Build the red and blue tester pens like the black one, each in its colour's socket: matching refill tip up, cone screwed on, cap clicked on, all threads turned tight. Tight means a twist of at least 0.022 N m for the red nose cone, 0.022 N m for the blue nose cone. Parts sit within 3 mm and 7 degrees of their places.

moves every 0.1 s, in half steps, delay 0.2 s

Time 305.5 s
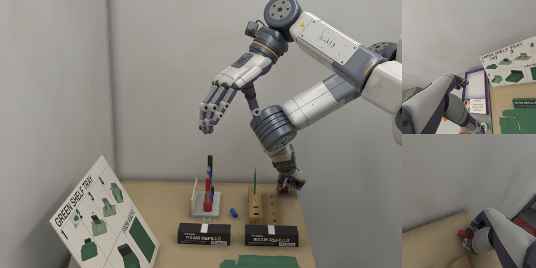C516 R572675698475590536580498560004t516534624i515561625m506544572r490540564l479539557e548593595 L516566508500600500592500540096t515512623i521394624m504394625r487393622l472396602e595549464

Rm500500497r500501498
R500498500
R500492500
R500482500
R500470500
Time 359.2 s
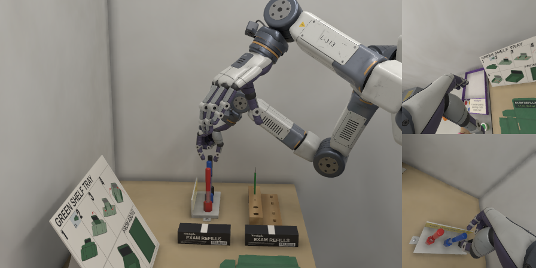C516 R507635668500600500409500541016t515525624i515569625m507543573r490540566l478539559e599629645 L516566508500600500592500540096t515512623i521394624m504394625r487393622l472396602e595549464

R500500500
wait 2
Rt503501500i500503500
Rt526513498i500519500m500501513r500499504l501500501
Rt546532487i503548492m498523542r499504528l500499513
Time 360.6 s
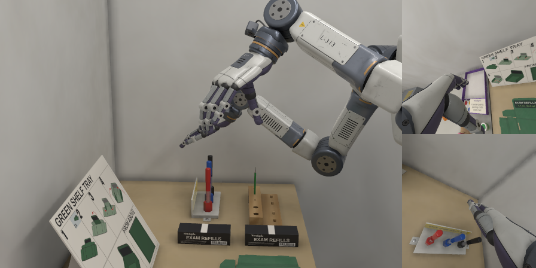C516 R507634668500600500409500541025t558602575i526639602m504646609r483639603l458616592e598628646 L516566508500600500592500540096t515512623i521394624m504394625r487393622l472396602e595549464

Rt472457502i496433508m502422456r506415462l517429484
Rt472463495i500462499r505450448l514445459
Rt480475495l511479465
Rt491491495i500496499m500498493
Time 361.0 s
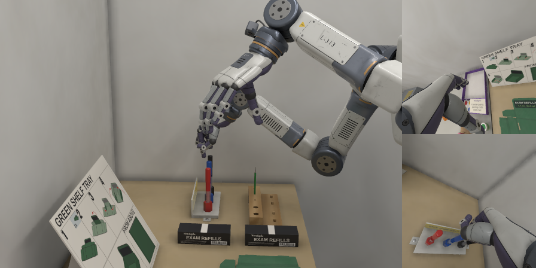C516 R507634668500600500409500541000t537562587i516559627m505546588r489544589l470547589e598628646 L516566508500600500592500540096t515512623i521394624m504394625r487393622l472396602e595549464

Rt497497498i500496499m500499495r500500496l501500494
R500500500501500502500t498499499i500496499
R502500499502500506500t498498499i501496499
R504498501507500513500l500500499
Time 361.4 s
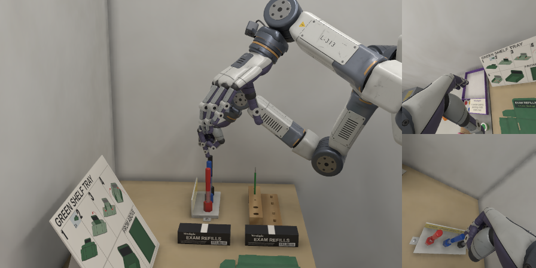C516 R507634668500600500409500541000t523546582i517551626m506543575r490540567l478538562e598628646 L516566508500600500592500540096t515512623i521394624m504394625r487393622l472396602e595549464

R506498500510500522500
R506502500512500528500
R504514501511500524500
R503520501507500514500
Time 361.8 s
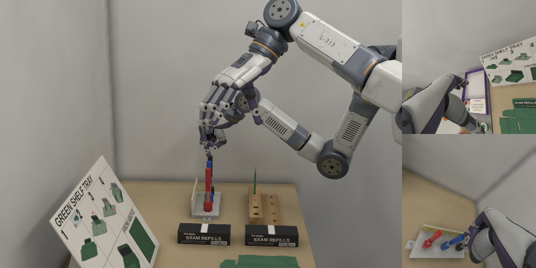C516 R507633668490599504409489541000t521544581i518548625m506543574r490540566l478539560e602630644 L516566508500600500592500540096t515512623i521394624m504394625r487393622l472396602e595549464

R500520500503500508500
R500518500
R500516500
R500514500
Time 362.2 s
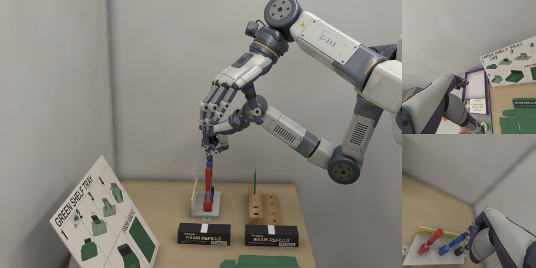C516 R507636668481598508411479540000t521544581i518548625m506543574r490540566l478539560e609633641 L516566508500600500592500540096t515512623i521394624m504394625r487393622l472396602e595549464

R502518499
R500524500
R500528500i499500500
R500532500
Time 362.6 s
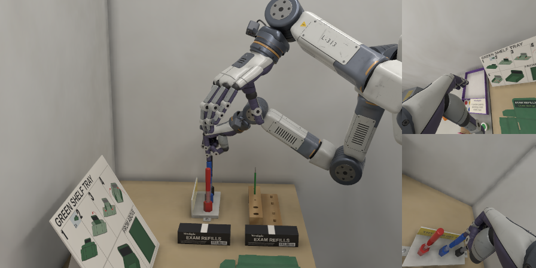C516 R507637668480598509411478540000t521544581i518548625m506543574r490540566l478539560e610633640 L517566507500600500592500540096t515512623i521394624m504394625r487393622l472396602e595549464

R500536500
R500538500
R501540502
R501542502i500497499
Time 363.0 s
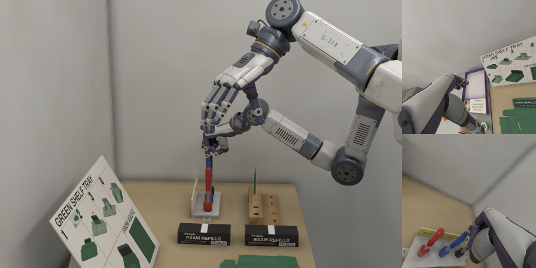C516 R507637668478597509411476540000t521544581i517550625m506543574r490540566l478539560e611633639 L517566507500600500592500540096t515512623i521394624m504394625r487393622l472396602e595549464

Ri500496499
hold
Ri501495498
hold
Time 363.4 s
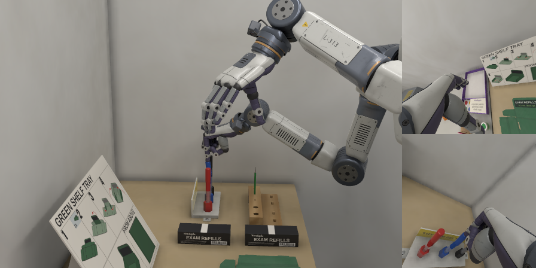C516 R507638668477597509412475540000t521544581i517550625m506543574r490540566l478539560e611634639 L517566507500600500592500540096t515512623i521394624m504394625r487393622l472396602e595549464

Ri500496499
Ri500497499
Ri500498499
hold
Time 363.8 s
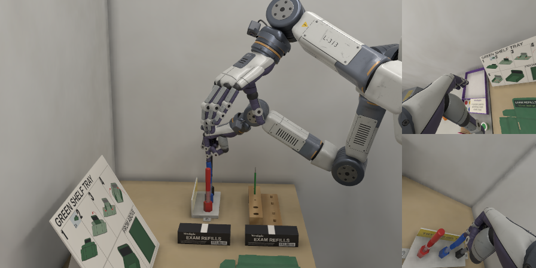C516 R507638668477597509412475540000t521544581i517548624m506543574r490540566l478539560e611634639 L517566507500600500592500540096t515512623i521394624m504394625r487393622l472396602e595549464

R501540502
R501534502i500498499
R501522502i500499500
R501504504
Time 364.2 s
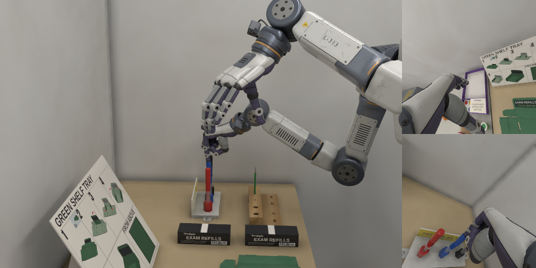C516 R507637668477597509412475540000t521544581i517549625m506543574r490540566l478539560e611634639 L517566507500600500592500540096t515512623i521394624m504394625r487393622l472396602e595549464

R501486502i500497499
R499478503i501494498
R500474500i500497499
Ri500501500
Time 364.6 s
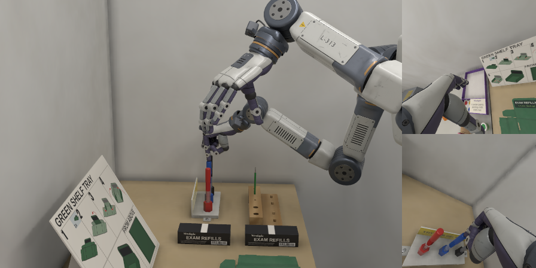C516 R507636669481598508411479540000t521544581i517547624m506543574r490540566l478539560e610633640 L516566508500600500592500540096t515512623i521394624m504394625r487393622l472396602e595549464

hold
hold
Ri500502501
Ri500502501
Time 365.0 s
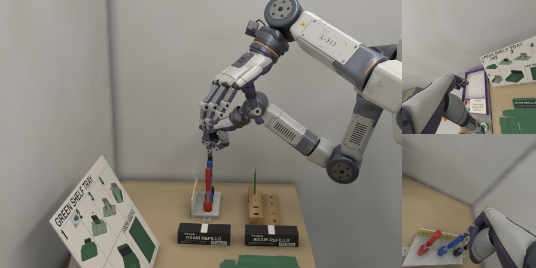C516 R508633668481598508411479540000t521544581i518545624m506543574r490540566l478539560e608633641 L516566507500600500592500540096t515512623i521394624m504394625r487393622l472396602e595549464

hold
Ri499502500
Rt499500510i498512503
Rt497488533i497530505
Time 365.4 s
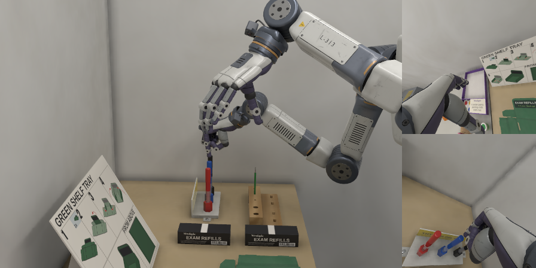C516 R507633668481598508411479540000t521544581i518547624m506543574r490540566l478539560e608633641 L516566508500600500592500540096t515512623i521394624m504394625r487393622l472396602e595549464

Rt494462542i496549501
Rt495450530i499546497l501500500
Rt498459510
Rt500478499
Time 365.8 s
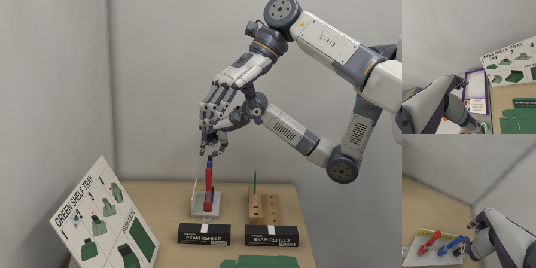C516 R507633668481598508411479540027t516521621i514583628m506543574r490540566l478539560e608633641 L516566508500600500592500540096t515512623i521394624m504394625r487393622l472396602e595549464

Rt500491498i501505498
hold
hold
R498502501498500494500t500504501i500496501
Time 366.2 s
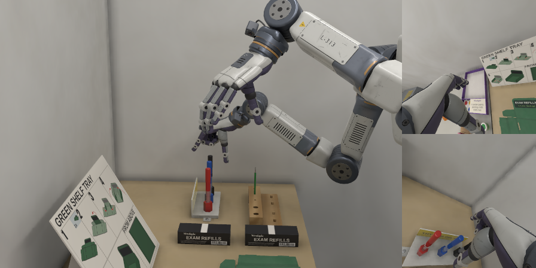C516 R507633668481598508411479540069t515489623i515603625m506543574r490540566l479538560e608633641 L516566508500600500592500540096t515512623i521394624m504394625r487393622l472396602e595549464

R496504499496500489500t500510501i500490500
R494510500491500480500t500514501i500491500
R494520500488500472500t500512500i500493499
R494528500489500474500t500511500i500491499
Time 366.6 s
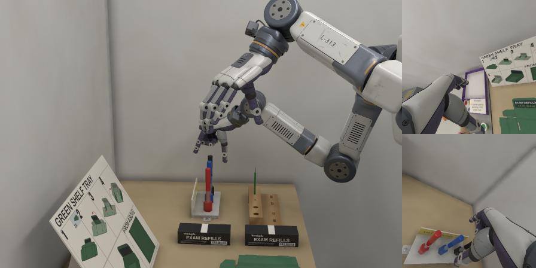C516 R507634668485599506410484540057t515496625i515593627m506543574r490540566l479538560e607632642 L516566508500600500592500540096t515512623i521394624m504394625r487393622l472396602e595549464

R496536499491500482500t500512500i500489500
R498532501t500512500i500489500
R500524500t500510500i500488500
R502512499t500509500i500488500
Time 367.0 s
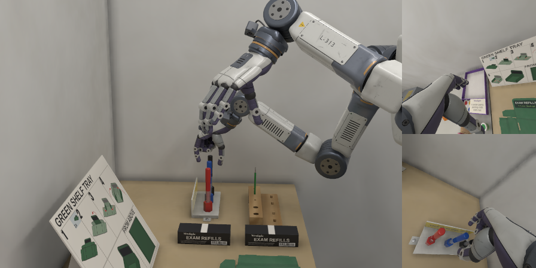C516 R507639668500600500409500541036t515511625i515581626m506543574r490540566l479538560e600630644 L516566508500600500592500540096t515512623i521394624m504394625r487393622l472396602e595549464

Rt500509500i500495500
Rt500501500
Rt500503499i500493499m500501499r500500499l500501499
Rt500504500i500494500m500501500r501500500l500501500
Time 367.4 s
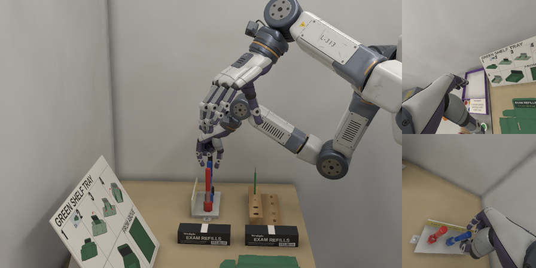C516 R507642668500600499409500541019t515522625i516570626m506543574r490540566l479538560e601630644 L516566508500600500592500540096t515512623i521394624m504394625r487393622l472396602e595549464

Rr501500500
Rt500504500i500496500m500500501r500500501
Rt500505500i500495500r499500500
Rt500505500i500495500
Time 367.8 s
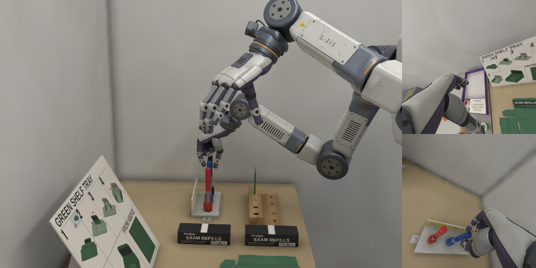C516 R507642668500600499409500541014t515526625i516565626m506544574r491540566l478539560e601630644 L516566508500600500592500540096t515512623i521394624m504394625r487393622l472396602e595549464

Rt500505500i500495500
Rt499505500i500494500
Rt500501499i500498499
Rt500505498i501494498m500500499r500500499l501500499
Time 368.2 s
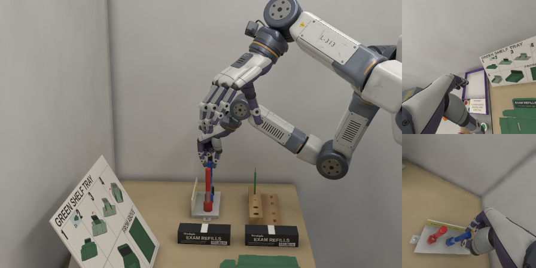C516 R507642668500600499409500541006t515531625i516560626m506544574r490540566l478539560e601630644 L516566508500600500592500540096t515512623i521394624m504394625r487393622l472396602e595549464

Rt501510497i502490496m500500497r500500497l501500497
Rt502512496i502489496
Rm500500497r500500497l501500497
Rt501512497m500500497r500500497
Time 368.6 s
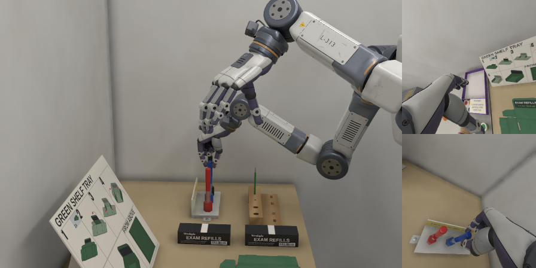C516 R507642668500600499409500541005t515531624i516558625m506544572r490540564l479540558e601630644 L516566508500600500592500540096t515512623i521394624m504394625r487393622l472396602e595549464

Rm500500497l500500498
Rt501509498i501491497m500500497r500500497l500500498
Rt501506499i501495499m500500497l500500498
Rt501505499i501496499m500500497r500501498l500501498
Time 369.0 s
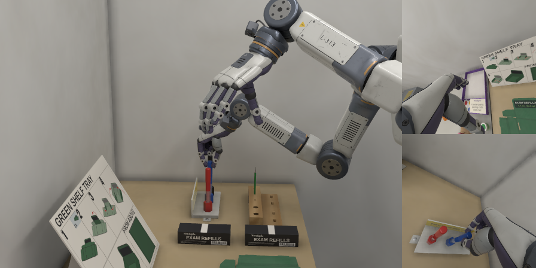C516 R507642668500600499409500541004t515532624i516558625m506544569r490540561l479540555e601630644 L516566508500600500592500540096t515512623i521394624m504394625r487393622l472396602e595549464

hold
R500496500t500504499m500500499r500502500l500501500
R500490500i500496499m500500501r500501501
R500486500m500500502l501500501
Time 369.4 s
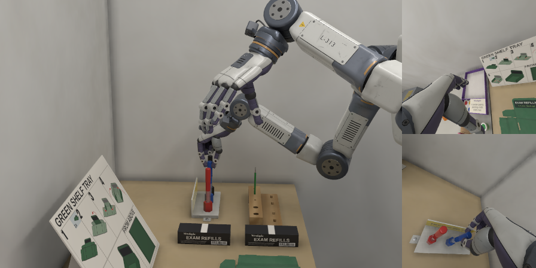C516 R507642668500600499409500541005t516532624i516559626m506544566r490541559l478541553e601630644 L516566508500600500592500540096t515512623i521394624m504394625r487393622l472396602e595549464

R500488500r500500501
R500492500
hold
hold
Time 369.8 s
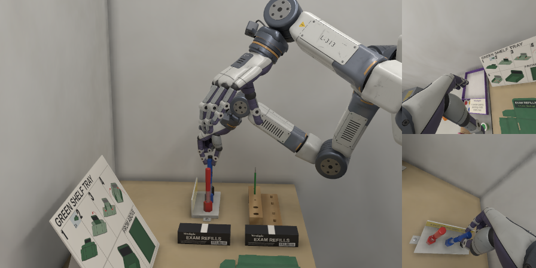C516 R507639668500600500409500541005t515532624i516559626m506544567r490541560l479541554e600630644 L516566508500600500592500540096t515512623i521394624m504394625r487393622l472396602e595549464

hold
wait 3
R500492500
R501484502
R501474502
